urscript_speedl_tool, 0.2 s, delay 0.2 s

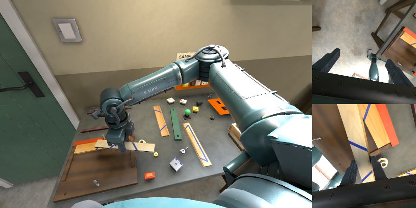R -120 414 265, 1 100 0, 9 0 100, 34. L -511 219 125, 0 100 0, 88 0 48, 110. Base. Head -28 39. Camera 507, 0 63 78, 100 0 0

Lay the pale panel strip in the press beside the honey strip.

speedl(in_tool([0.188, -0.004, 0.057, 0.00, 0.01, -0.52]), a=5) # right
rq_move(254) # right
speedl(in_tool([0.000, 0.000, 0.000, 0.00, 0.00, 0.00]), a=5) # left
rq_move(0) # left
set_base([0.000, 0.000, 0.00])
set_head([0.00, 0.00])
